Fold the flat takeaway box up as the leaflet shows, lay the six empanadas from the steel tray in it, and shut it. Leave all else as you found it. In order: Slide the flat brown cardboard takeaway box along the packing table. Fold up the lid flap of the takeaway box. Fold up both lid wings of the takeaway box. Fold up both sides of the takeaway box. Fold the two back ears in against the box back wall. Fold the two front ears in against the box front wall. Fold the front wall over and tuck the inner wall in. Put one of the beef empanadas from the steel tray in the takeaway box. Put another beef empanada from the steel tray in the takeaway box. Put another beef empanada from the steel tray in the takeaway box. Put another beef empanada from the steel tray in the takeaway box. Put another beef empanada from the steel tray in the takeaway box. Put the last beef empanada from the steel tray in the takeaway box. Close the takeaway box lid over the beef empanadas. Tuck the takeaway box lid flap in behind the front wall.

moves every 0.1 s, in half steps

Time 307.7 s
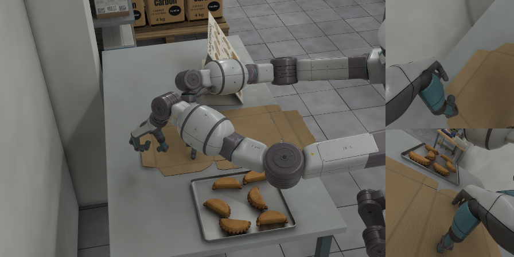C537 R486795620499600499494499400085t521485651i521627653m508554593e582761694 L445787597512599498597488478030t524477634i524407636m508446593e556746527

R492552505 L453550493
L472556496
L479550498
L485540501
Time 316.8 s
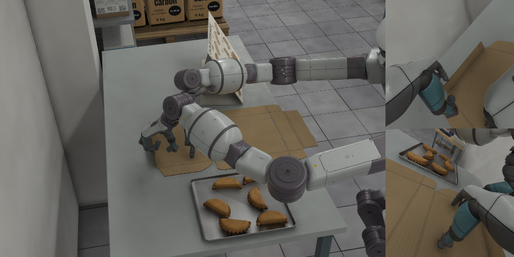C537 R485794621501600500491500400070t522496653i521618654m508554593e582760694 L455785597510599498597489478031t524477635i524406638m508446593e559751517

R490488509503540499500t500514500i500487500 L501476481502516505500i500499501
R488482510503556497500t500510500i500490500 L513492482503522508500
R488478510503566497500t500509500i500490496e519488546 L519496484505526508500
R488480510503568497500t500509495i501490490e518484543 L521504484507528509500
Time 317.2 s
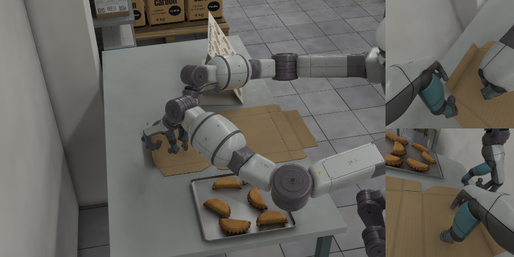C537 R483791623503600502451503413047t522510653i522602652m508554593e585759701 L457783594504600500592496462032t523478637i524406638m508446593e561752509

R487482512503568499500t501510488i500494492e516484536 L521504484508528507500
R487482512503568499500t502510485i501496492e512484526 L519504484506528507500
R487484512503568497500t502506491i501497495e506480517 L519502484506528507500
R488484510503568497500t500503498i502495491 L521506484506528507500
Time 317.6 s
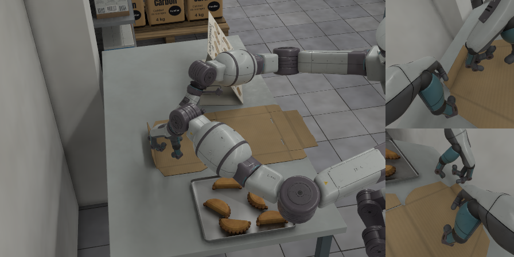C537 R480787626507600501416506446032t524522639i523595641m508554593e587755706 L462783591499600503583503444032t523478637i524406638m508446593e565756500

R485482511503568497500t500500498i501499496 L520506482507528509500
R485482511503568497500t500500497 L519504484507528509500
R486484514505568498500t500499498 L519504484506528507500
R484486520506568496500t500500499e483474478 L518502486506526507500
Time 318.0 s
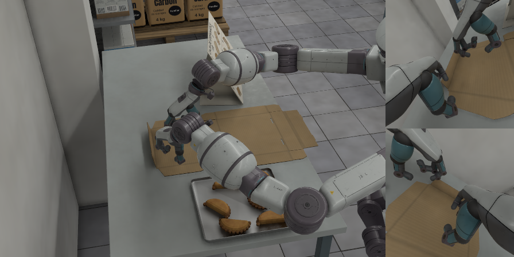C537 R477783629509600499401509493032t524522637i524595638m508554593e585751705 L465784587493599508569511429032t523478637i524405638m508446593e569760493

R482490530504568495500t500501498i500498498e481474476 L516506485504524506500e514508475
R475500555502566494500t500501500i500498500e487480482 L511506487503516503500
R469510580500566494500t500504500i500496499m500500497 L506504489502510501500
R465520602500564494500t501500500i500499500m501500500 L505510493
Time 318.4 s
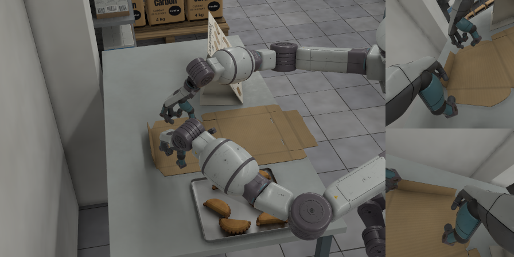C537 R472783641512599493409514540028t523524637i524592637m508554591e583747701 L468785585491599511561514422032t523478637i524405638m508446593e571761489

R462526610498564493500t500502499i500498499m500500499 L502510494
R460526611498564493500t500503499i500497499m500500496 L500510494
R465526604498558493500t500499498i500502499m500500501e487490478 L501510492
R476530574500542496500 L500520494
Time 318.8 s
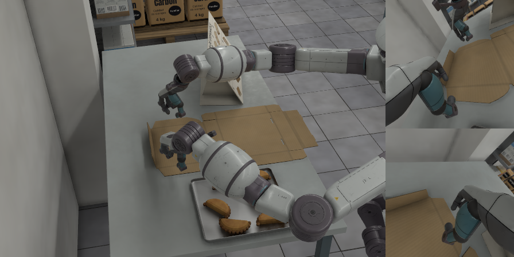C537 R464788663512598485435519573027t524525635i524591636m509554591e581747698 L468787583492599511561514422032t523478637i524405638m508446593e572762488

R486534542501524496500 L501528496
R494540515 L500536500
R498540506 L500538500
R502542501 L500540500
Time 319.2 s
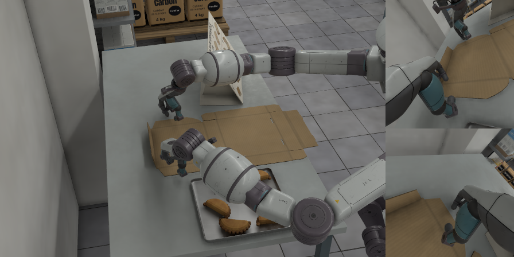C537 R463796666512598484440520578030t524523634i524593636m509554593e580749696 L468794583492599511561513422032t523478637i524405638m508446593e573765488

R502538501 L500536500
R500522500 L500522500
R501518498500500500500
L498504499
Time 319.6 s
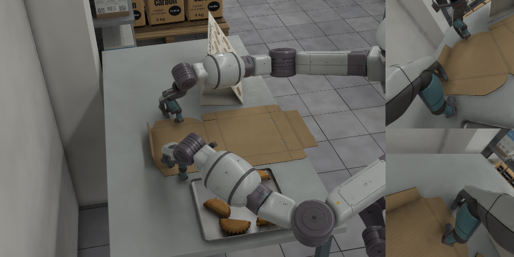C537 R463798667510598486440518578029t524523634i525592634m509554593e581751696 L468798583492599511561514422032t523478637i524405638m508446593e574768488

hold
Ri499502502
Ri499502503
Ri499503503 L500500500
L501498498
L503496499
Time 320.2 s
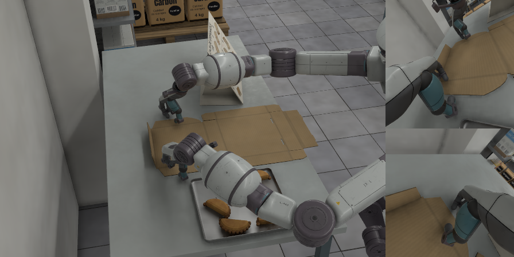C537 R463798667510599486440517578029t524523634i525592635m509554593e581752697 L469797583492599511561514422032t523478637i524405638m508446593e574768488

Ri499504503
hold
hold
Ri499504503 Le500492494
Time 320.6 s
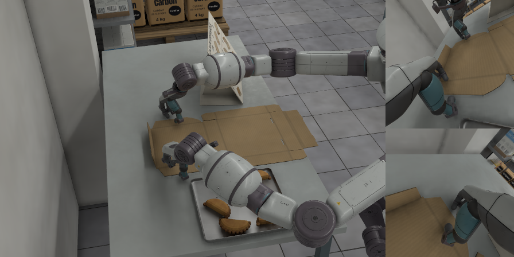C537 R463798666510598486440517578029t524523634i524592635m509554593e581752697 L469797583492599511561514422032t523478637i524405638m508446593e575767487

Le497472486
Ri499505504 Le496456481
Le497448480
Le496448483
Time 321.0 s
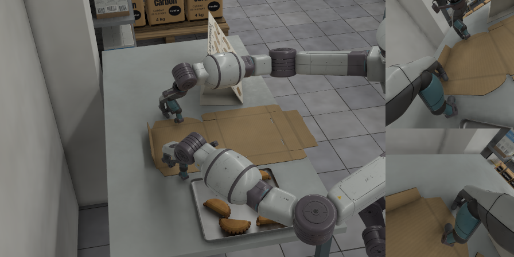C537 R463798666510599486440517578029t524523634i524592636m509554593e581752697 L469797583491599511561514422032t523478637i524405638m508446593e574760484

R500518500i499505503 Le498448484
L496504499e497448486
Ri499506503 Le495450492
Le497454492
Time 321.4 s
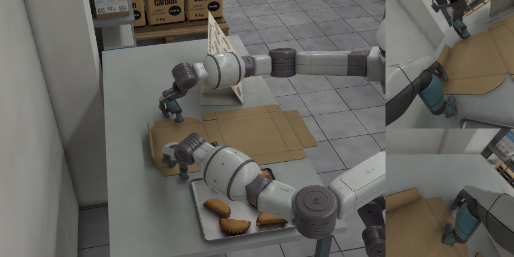C537 R463798666510598486440517578029t524523634i524592636m509554593e581752697 L469797583491599511561514422032t523478637i524405638m508446593e573749482

hold
hold
Ri499507503
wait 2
L496504500
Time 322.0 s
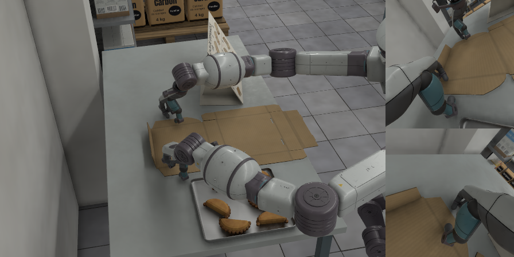C537 R463798666510598486440517578030t524523634i524593636m509554593e581752697 L469797583491599511561514422032t523478637i524405638m508446593e572746481

R502520501 L493510502
L490514503
R501518503498502495500 L490516503
L493512502503502499500
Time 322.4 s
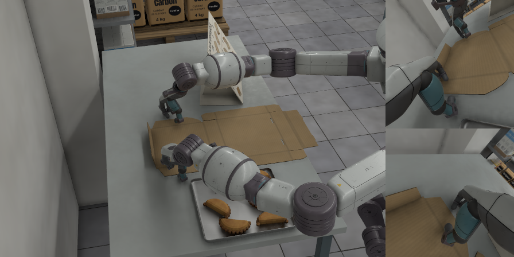C537 R463798666510598486440518578030t524523634i525593636m509554593e581752697 L468799583492599511561514422032t523478637i524405638m508446593e572747482

R501514503 L495510502
R503512499 L495510507500500500500
R503510493i498506503 L495508513t500501500
R503510486 L495506519
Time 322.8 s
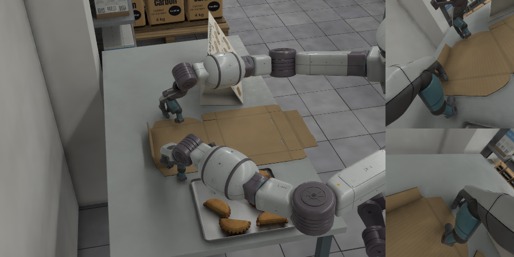C537 R464797665510598485440518578032t524523634i524597637m509554593e581752696 L467799584492599511560514422032t523478636i524405638m508446593e571747483

R503508480i499503502 L495506524
R503508480499500497500i499501501 L496504522
R501510485i500498500
Ri500496500 L498506506t502500501
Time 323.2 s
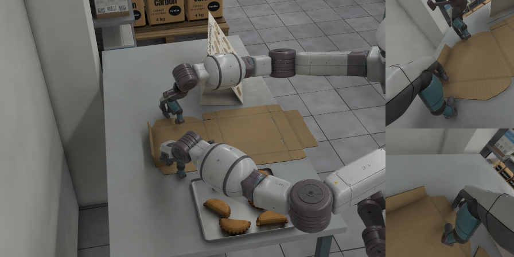C537 R464797663510598486441517579034t524523634i523601638m509554593e580752696 L467799587492599511560514421034t522479637i524405638m508446593e570747486

Ri501494500 Lt502499500
Ri501492499
R500508496i501491499 L500502500
R498498506i501490499 L501490487t503498500
R496494516i501490499 L502484477
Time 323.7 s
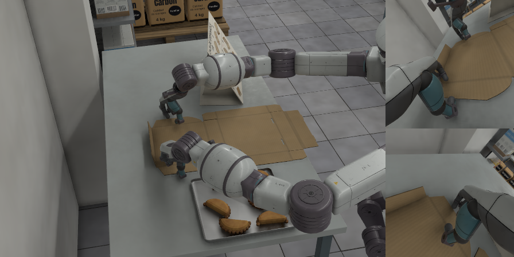C537 R464797664511598485441518579031t524523634i524595637m509554593e580752696 L467798586492599511560514421034t524479637i524405638m508446593e570747485

R497496520i501493498 L505486476
R500504517 L505496482t499500500
R501506509i500502500 L503502493
Ri499504500
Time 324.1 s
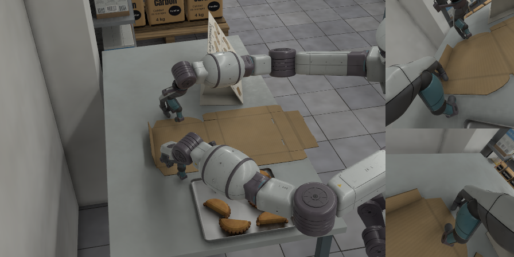C537 R464797667511598485441519578028t524523634i525589635m509554593e581752697 L467796583492599511560514422032t525478637i524405638m508446593e572746482

hold
R500500500i500502500
hold
hold
L500498500
